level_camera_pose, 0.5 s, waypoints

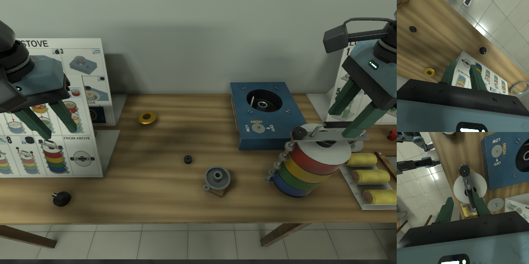R 264 237 227, 1 100 -1, 4 1 100, 46. L -268 261 227, -2 100 -1, -92 -2 -40, 34. Base. Head 0 50. Camera 1321, 0 77 64, 100 0 0
R566559307501600499504501600046 L433565307498600499408498460034 B500500500 E500500

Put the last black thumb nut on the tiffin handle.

R544567313500600500571500571046
